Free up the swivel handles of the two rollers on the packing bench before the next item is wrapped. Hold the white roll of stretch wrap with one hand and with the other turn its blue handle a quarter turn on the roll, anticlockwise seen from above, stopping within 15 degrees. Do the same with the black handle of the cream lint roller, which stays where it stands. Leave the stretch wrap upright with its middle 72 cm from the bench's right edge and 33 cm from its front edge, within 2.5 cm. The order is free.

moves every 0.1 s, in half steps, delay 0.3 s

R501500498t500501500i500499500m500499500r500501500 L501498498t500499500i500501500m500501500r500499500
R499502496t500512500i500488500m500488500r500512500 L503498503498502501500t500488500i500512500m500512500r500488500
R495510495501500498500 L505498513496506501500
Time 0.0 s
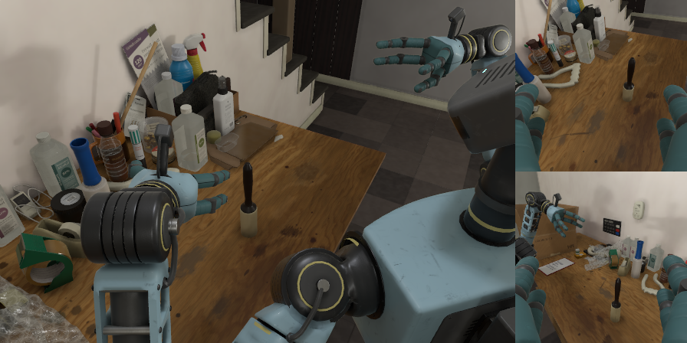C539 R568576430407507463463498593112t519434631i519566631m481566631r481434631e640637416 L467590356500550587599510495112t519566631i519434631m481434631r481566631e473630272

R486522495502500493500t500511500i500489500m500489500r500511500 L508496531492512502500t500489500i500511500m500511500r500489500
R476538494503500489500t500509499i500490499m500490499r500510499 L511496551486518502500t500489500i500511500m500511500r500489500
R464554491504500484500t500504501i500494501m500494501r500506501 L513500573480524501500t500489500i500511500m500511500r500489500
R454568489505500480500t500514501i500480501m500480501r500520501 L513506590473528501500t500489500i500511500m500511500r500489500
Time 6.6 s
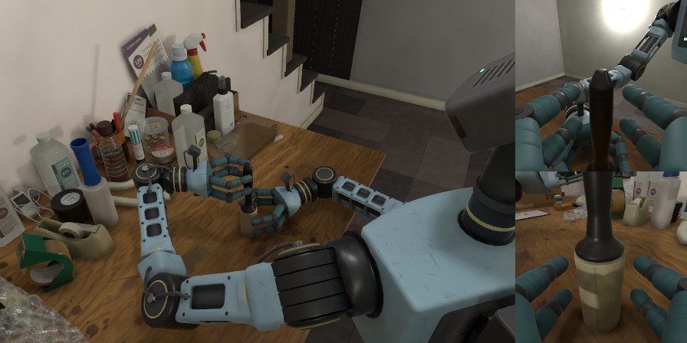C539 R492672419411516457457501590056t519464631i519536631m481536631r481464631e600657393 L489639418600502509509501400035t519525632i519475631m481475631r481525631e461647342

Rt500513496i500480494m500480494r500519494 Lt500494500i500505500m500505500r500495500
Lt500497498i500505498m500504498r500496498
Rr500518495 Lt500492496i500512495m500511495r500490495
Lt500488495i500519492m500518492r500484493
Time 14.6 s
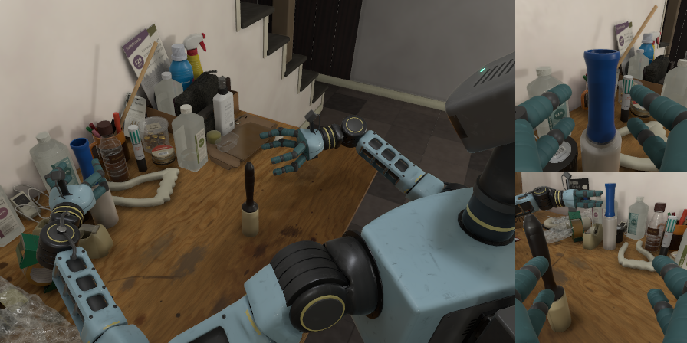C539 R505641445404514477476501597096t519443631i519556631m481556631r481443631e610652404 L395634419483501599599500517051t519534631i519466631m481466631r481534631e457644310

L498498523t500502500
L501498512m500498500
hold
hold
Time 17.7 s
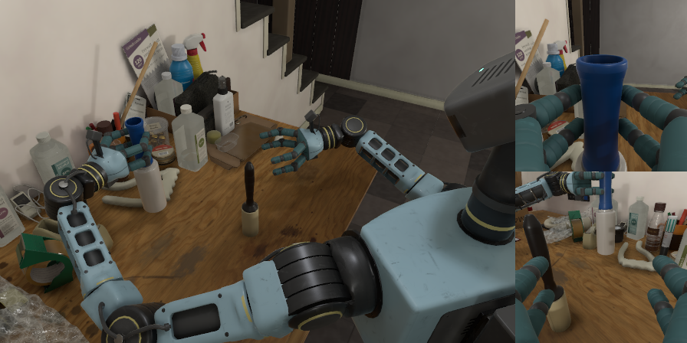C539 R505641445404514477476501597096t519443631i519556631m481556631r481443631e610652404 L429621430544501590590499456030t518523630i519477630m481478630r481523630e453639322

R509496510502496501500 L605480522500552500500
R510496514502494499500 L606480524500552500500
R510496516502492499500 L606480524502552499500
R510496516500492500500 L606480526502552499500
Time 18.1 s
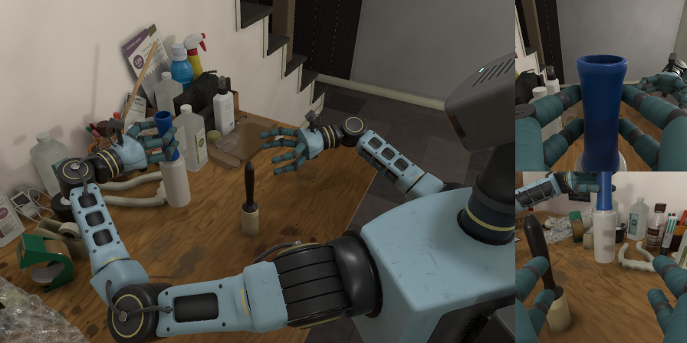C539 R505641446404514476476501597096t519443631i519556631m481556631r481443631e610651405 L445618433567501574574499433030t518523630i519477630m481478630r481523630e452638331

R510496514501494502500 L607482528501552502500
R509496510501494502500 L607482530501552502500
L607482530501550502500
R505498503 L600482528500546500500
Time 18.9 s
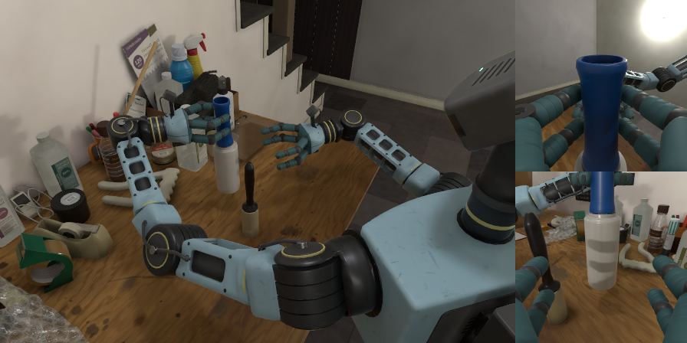C539 R507641450406513470470500595096t519443631i519556631m481556631r481443631e607646408 L477614441596501529529499404030t518523630i519477630m481478630r481523630e460632359

hold
hold
hold
hold
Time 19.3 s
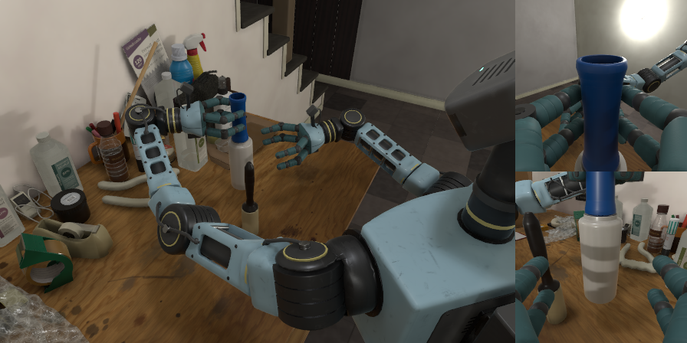C539 R507641450406514470470500595096t519443631i519556631m481556631r481443631e607646408 L485613444599501516516499401030t518523630i519477630m481478630r481523630e465629367

hold
hold
hold
R505498495
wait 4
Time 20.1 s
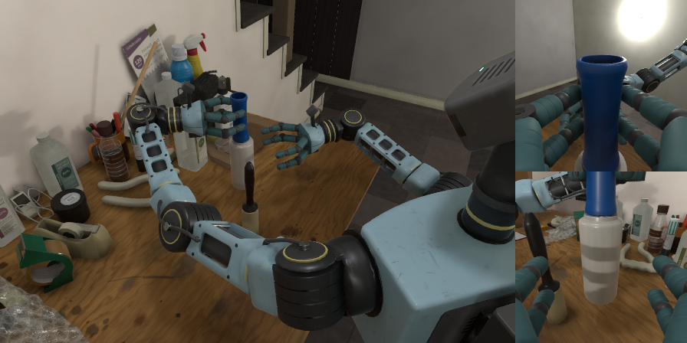C539 R507641450406514470470500595096t519443631i519556631m481556631r481443631e607646408 L485613444599501516516499401030t518523630i519477630m481478630r481523630e466628368

R497498495499500498500t500505500i500496500m500496500r500505500
R488498493
R475498490t500505500m500496500
R463500485499500498500t500505500i500496500m500496500r500505500
R452502482499500496500t500505500i500496500m500496500r500505500
R447504479i500496500m500496500
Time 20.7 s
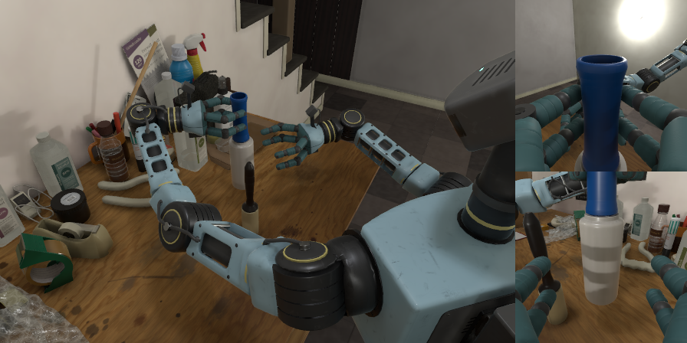C539 R505641449406514470470500595089t519448631i519553631m481553631r481447631e606645408 L485613444599501516516499401030t518523630i519477630m481478630r481523630e466628368

R445504479i500499500m500498500
R449506480t500506500i500491500m500491500r500509500
R454506481t500500501i500498500m500498500r500501500
R460504481t500499500
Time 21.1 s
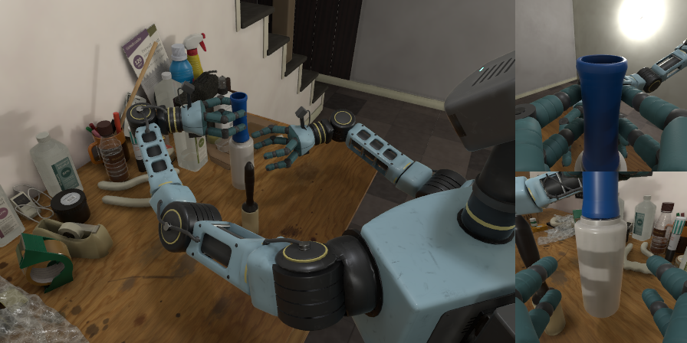C539 R498642447406516470469501595080t519453631i519549631m481549631r481452631e600642407 L485613444599501516516499401030t518523630i519477630m481478630r481523630e466628368

R469504485
R479502489
Rm500501500
hold
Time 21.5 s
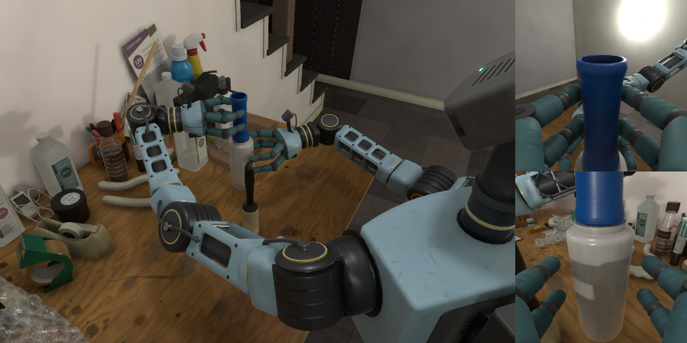C539 R491643445406516470469501595076t519454632i519546631m481546631r481455631e596640406 L485613444599501516516499401030t518523630i519477630m481478630r481523630e466628368

hold
hold
Rt500506500i500495500m500495500r500506500
Rt500512500i500489500m500489500r500512500
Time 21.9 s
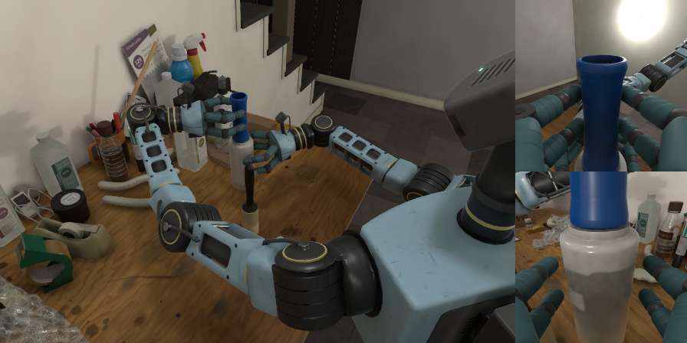C539 R487643444406516470470501595078t519453631i519547631m481547631r481453631e593638405 L485613444599501516516499401030t518523630i519477630m481478630r481523630e466628368

Ri500489500m500489500
Rt500502500i500497500m500497500r500503500
Rt500505499i500492499m500492499r500508499
Rt500510499i500485498m500485498r500515498
Rt500513498i500481497m500480497r500520497
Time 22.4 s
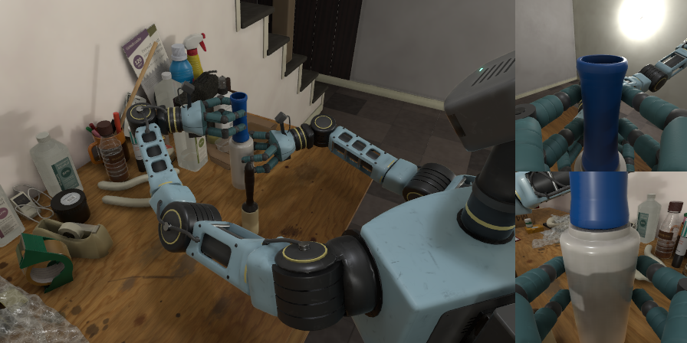C539 R487643444406516470470501595059t519463631i519538631m481538631r481463631e593638405 L485613444599501516516499401030t518523630i519477630m481478630r481522630e466628368

L503498495500494500500
Rm500482497 L503498495500488500500
R505498495500504500500t500510499i500484497m500483497r500516497 L502498493500476500500
Rt500509499i500485498m500484498 L504498493500468500500
R505496495500506500500i500486498m500485498r500515498 L504498493500460500500
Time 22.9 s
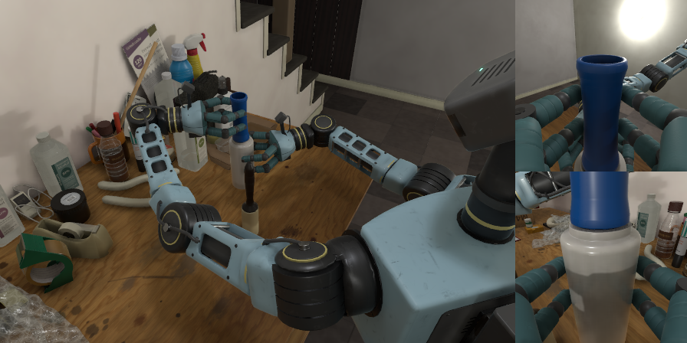C539 R487643444406516470470501595055t519464631i519536631m481536631r481465631e593638405 L485613444599501517517499401030t518523630i519477630m481478630r481522630e466628368

R505496495500506500500r500514498 L506496492500456500500
R505496497500508500500t500508499m500486498 L506496492500452500500
L506498492500452500500
R505496497502508501500 L506498492500452500500e475524411
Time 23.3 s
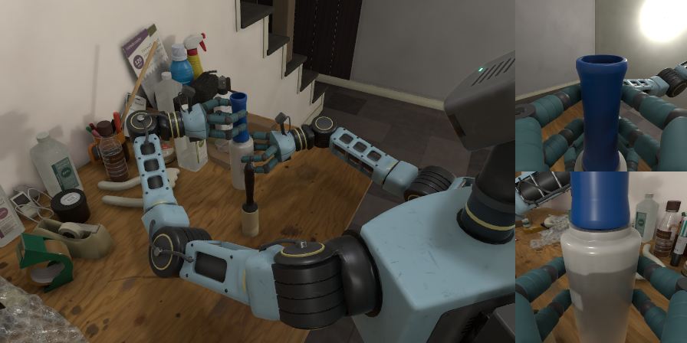C539 R487643444405516472472502596055t519464631i519536631m481536631r481465631e594640405 L485613444593501536536499407030t518523630i519477630m481478630r481523630e461637356

Re511510501 L506498492500452500500e477516413
R505496495501508502500 L506498492500452500500
R505496495500506500500 L506498492501452502500
R505496497500508500500 L507496494501450502500
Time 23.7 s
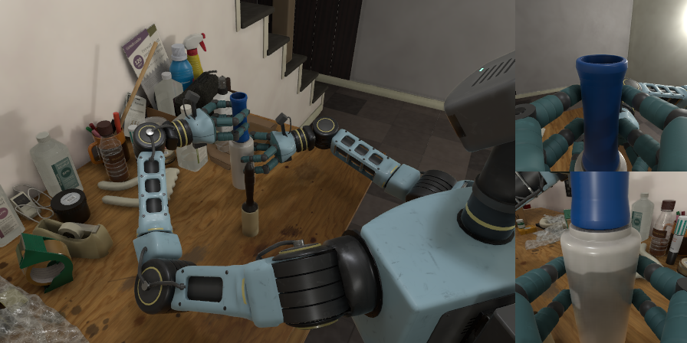C539 R487643444404516476476501597056t519464631i519536631m481536631r481465631e596643404 L485613444580501559559499420030t519523630i519477630m481478630r481523630e457642342

L507496494501450502500
R503496497501508502500 L507498494500450500500
L507498494500452500500
R503496497501506502500 L507498496500458500500
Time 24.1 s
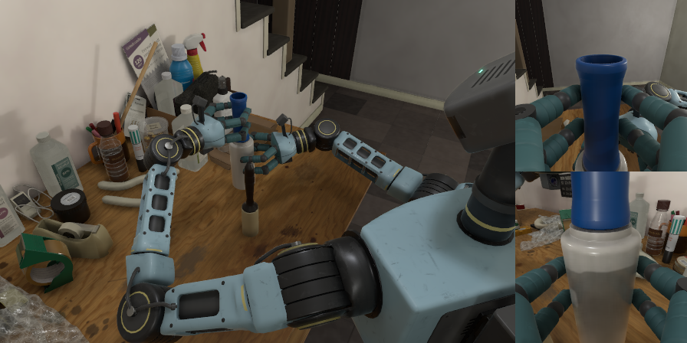C539 R487643444404516479479501598056t519464631i519536631m481536631r481465631e598644404 L485613444564502576577499436030t519523630i519477630m481478630r481523630e455642332

R505496497500506500500 L507498494501464502500e471408462
L507498494501470502500e481430476
R505496497502506499500 L515498494501472502500e498492494
R505496497502506501500 L515498494502466501500e522570513
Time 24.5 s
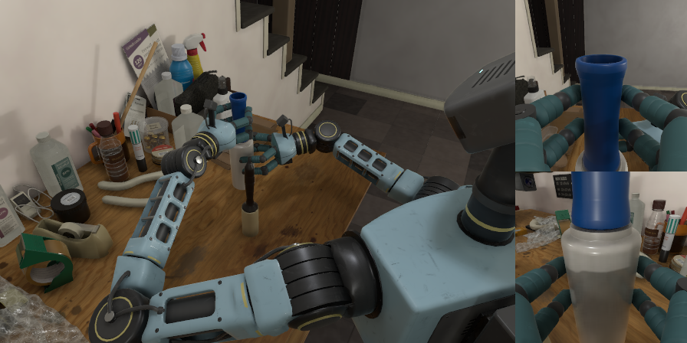C539 R487643444403516482482501598056t519464631i519536631m481536631r481465631e598646404 L485613444543503590590498457030t519523630i519477630m481478630r481523630e450632322

R503496497502506501500 L509496496502458499500e542622528
R503494497501506502500 L499496496502452499500
Rt500509499m500485498r500515498 L495494497501454498500
R501496498500504500500 L495494497501464498500
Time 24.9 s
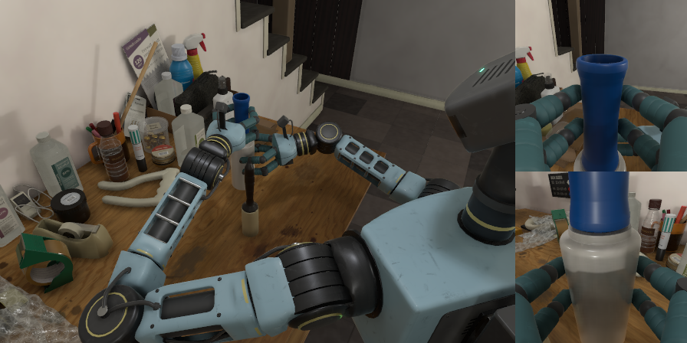C539 R488644444402516486486501599056t518464630i519536631m481536631r481464631e600648403 L487613443526503597597500474030t519523630i519477630m481477630r481522630e450632320

L497496497501474498500
hold
R503498497
hold
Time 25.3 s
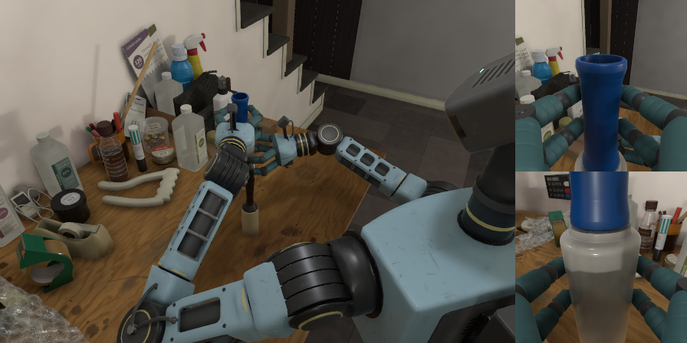C539 R487643444402516488488501599056t518464630i519536631m481536631r481465631e600648403 L486613443506502600600499494030t519523630i519477630m481478630r481522630e457647326

hold
hold
R508496498t500506500i500490499m500489499r500511499
R510496497t500502500i500497500m500497500r500503500
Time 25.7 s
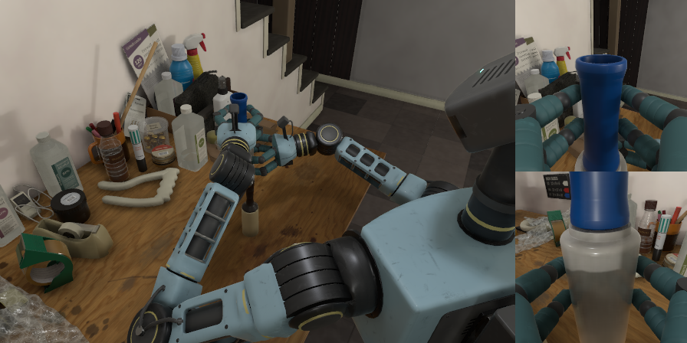C539 R487643444402516488488501599056t518464631i519536631m481536631r481465631e600648403 L485613443502502600600499498030t519523630i519477630m481478630r481522630e459649326

R510496497t500499500i500501500m500501500r500499500
R510496497t500497500i500503500m500503500r500497500
R510496499t500495500i500505500m500505500r500494500
R514496498t500484500i500516500m500516500r500483500
R520496499t500487500i500514500m500513500r500486500
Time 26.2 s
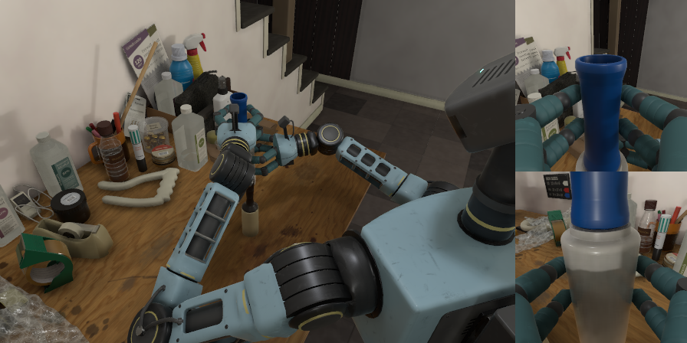C539 R488643444402516488488501599058t518463631i519538631m481538631r481463631e601649403 L486613443502502600600499498030t519523630i519477630m481478630r481523630e459649326

R531494500i500510500
R550492503501500502500r500497499
R572490506 L503496497
R593484509501500504500 L494498493500502500500
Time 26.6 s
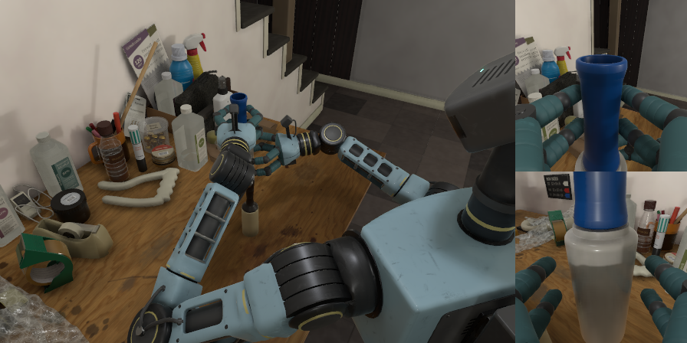C539 R490643444402516488488501599085t518449631i519550632m481550632r481450632e602649403 L485613443502502600600499498030t519523630i519477630m481478630r481523630e459649326

R608478509 L480502489499504502500
R614470510 L457506476499508502500
R612466508501500502500 L435512463499510502500
R601462507 L416516447499514502500
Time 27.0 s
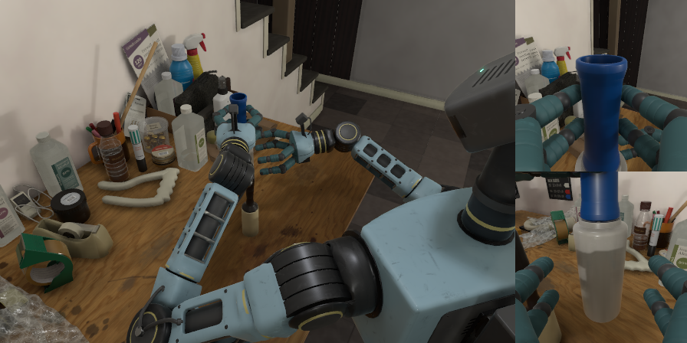C539 R501641445402515489489500599088t518448631i519552632m481552631r481448631e609653403 L485613443503502600600499497030t519523630i519477630m481478630r481523630e458649326

R588464506 L409518435499516502500e477402382
R567470503 L420516430501514502500e493414392
R548480502 L430512431502512501500e507442409
R531486500 L434512430502508501500e526496427
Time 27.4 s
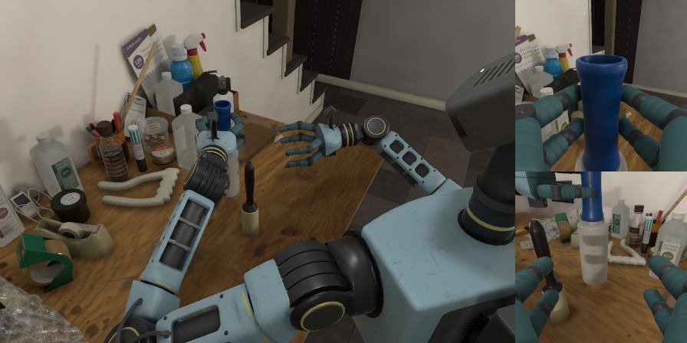C539 R517636447402515489489500599088t518448631i519552632m481552631r481448631e621657403 L474616437509503600600500491030t519523630i519477630m481478630r481523630e454640314

R519492501 L429514419502508501500e554560438
R510494499 L427518403502508499500e576602449
L434520389502512499500e588608456
L441524383502514499500e586594465
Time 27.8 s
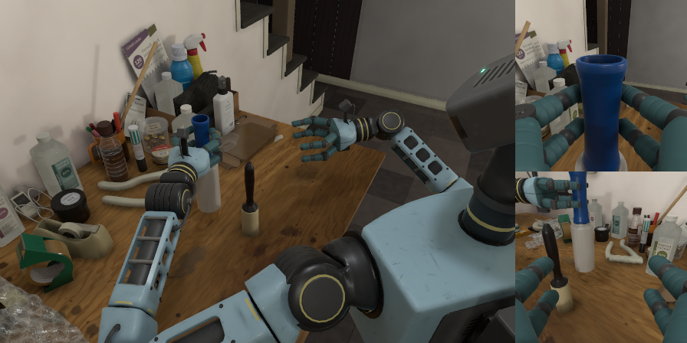C539 R524633448402514489489500599088t518448631i519552632m481552631r481448631e627657403 L463619427515504599599501484030t519523630i519477630m481478630r481523630e454630298

L446526382502514501500e577572472
L449528385502512499500e566554475
L457528398502510499500e553538480
L465530414502508499500e540526486
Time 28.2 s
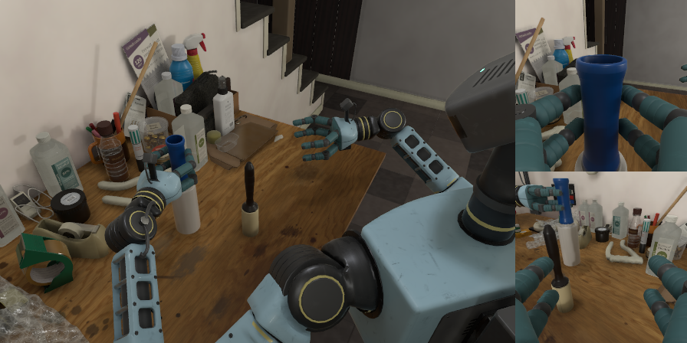C539 R525633448402514489489500599088t518448631i519552632m481552631r481448631e628656403 L451622410520504598598501480030t519523630i519477630m481478630r481523630e466645290

L478530440
L490532463500504500500
L497530482
L502526491
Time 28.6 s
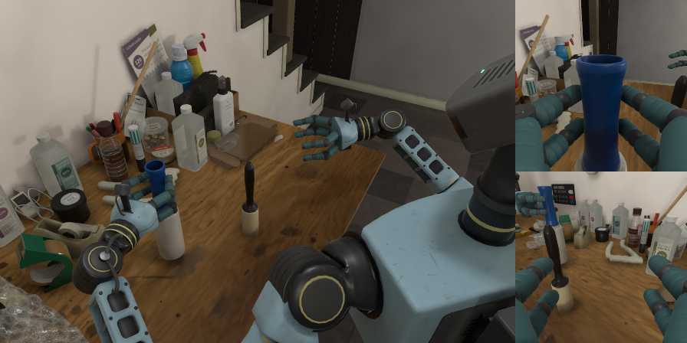C539 R525633448402514489489500599088t518448631i519552632m481552631r481448631e628657403 L444628394525502597597501475030t519523630i519477630m481478630r481523630e477652286

L503520495
L503514497
hold
hold
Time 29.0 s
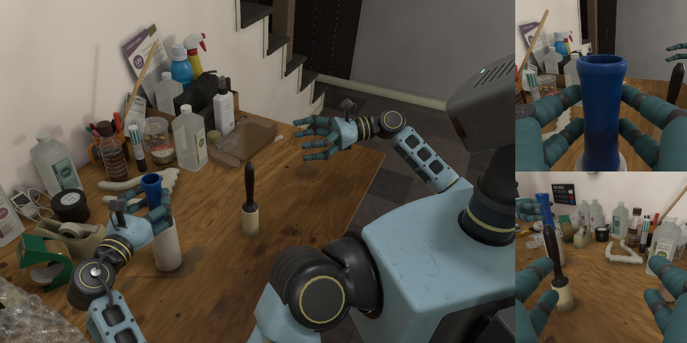C539 R525633448402514489489500599088t518448631i519552632m481552631r481448631e628657403 L443632392526503597597501474030t519523630i519477630m481478630r481523630e479654286

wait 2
L503498497t500495499i500508498m500508498r500492498
L502498493t500499500i500499500m500501500r500501500
Lt500502500i500498500m500498500r500502500
L502498493t500504500i500496500m500496500r500504500
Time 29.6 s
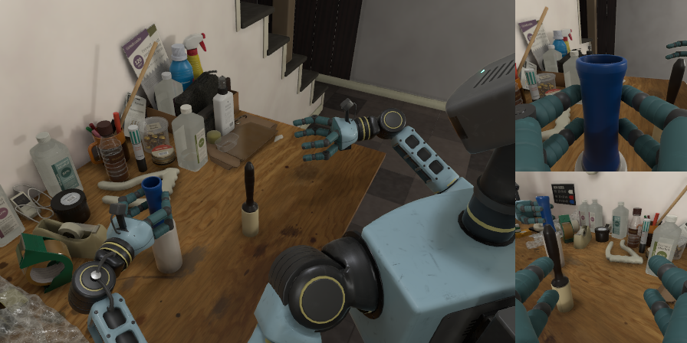C539 R525633448402514489489500599088t518448631i519552632m481552631r481448631e628657403 L443634392526503597597501474030t519523630i519477630m481478630r481523630e479654286

L502498491t500511500i500490500m500489500r500511500
L499498490t500521500i500479500m500477500r500520500
L498498484m500481501r500518501
L496496476t500511500i500488500
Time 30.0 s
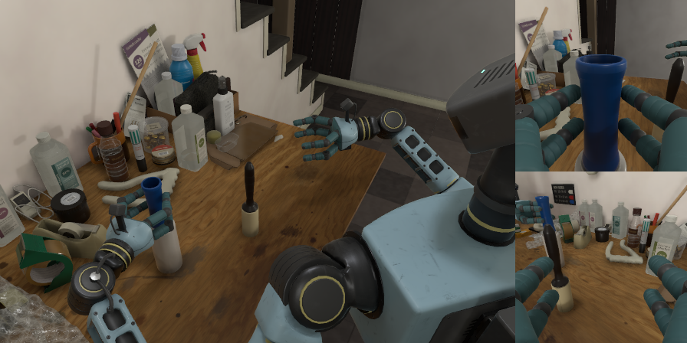C539 R525633448402514489489500599088t518448631i519552632m481552631r481448631e628657403 L443634391526503596597501474037t519526630i519473630m481474630r481526630e480655286

L491492459
L487488441
L482484424
L479482410r500501500
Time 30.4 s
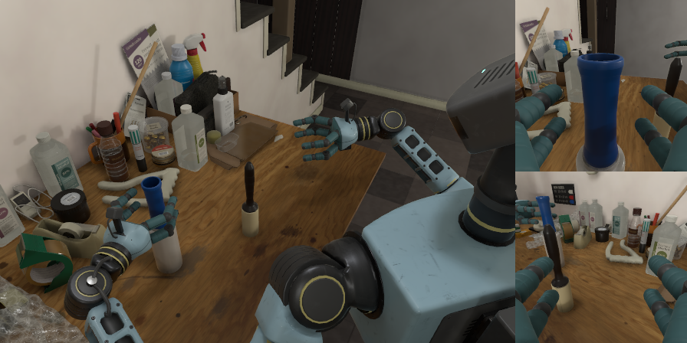C539 R525633448402514489489500599088t518448631i519552632m481552631r481448631e627657403 L442633388526503597597501474074t519545631i519455631m481455631r481544631e481655285

L479480410
L480482416e513488480
L485484434
L492488453
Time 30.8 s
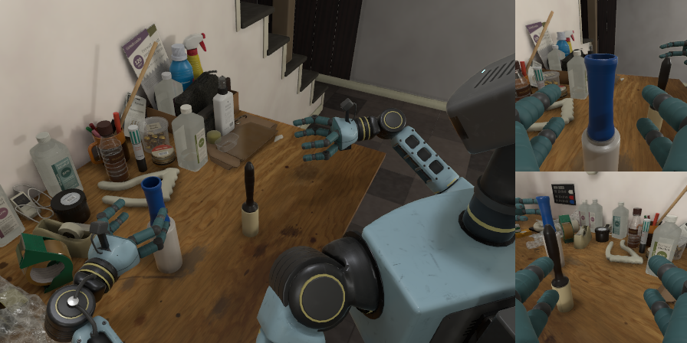C539 R525633448402514489489500599088t518448631i519552632m481552631r481448631e627657403 L438631376526503597597501474074t519546631i519455631m481454632r481545631e484654282

L497494472
L500496485
hold
hold
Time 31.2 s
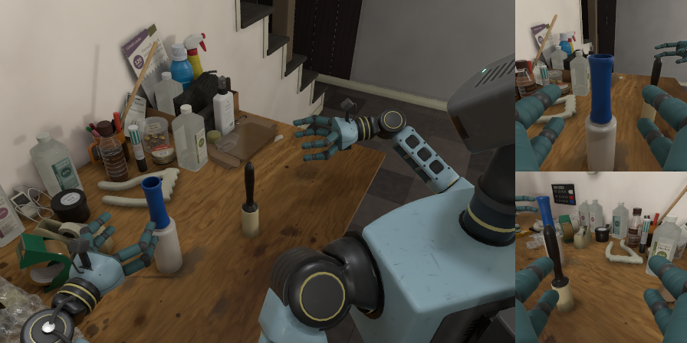C539 R525633448402514489489500599088t518448631i519552632m481552631r481448631e627656403 L436629367526503597597501474074t519546631i519455631m481454632r481545631e485653280

hold
hold
hold
hold
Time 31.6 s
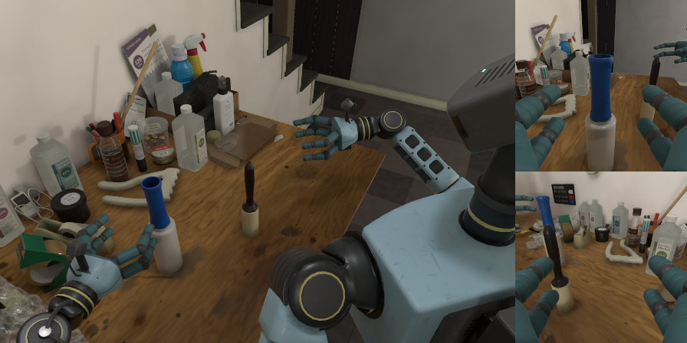C539 R525633448402514489489500599088t518448631i519552632m481552631r481448631e627656403 L436629366526503597597501474074t519546631i519455631m481454632r481545631e486653279

hold
hold
hold
hold
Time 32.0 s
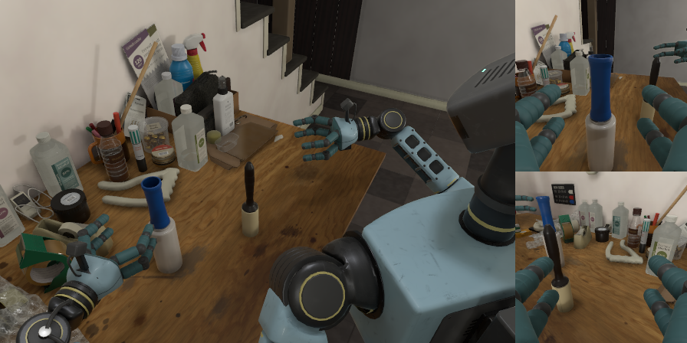C539 R525633448402514489489500599088t518448631i519552632m481552631r481448631e627656403 L436629366526503597597501474074t519546631i519455631m481454632r481545631e486653279

hold
hold
hold
hold
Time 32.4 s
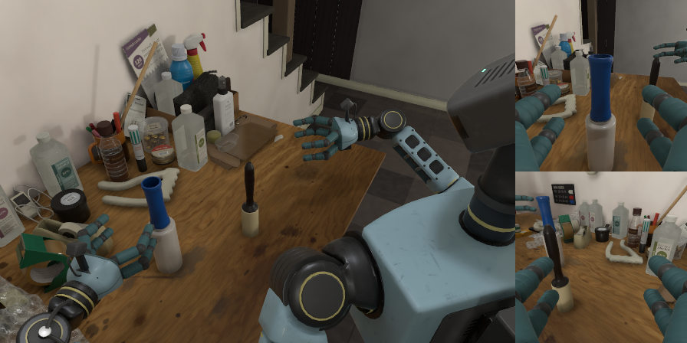C539 R525633448402514489489500599088t518448631i519552632m481552631r481448631e627656403 L436629366526503597597501474074t519546631i519455631m481454632r481545631e486653279

done
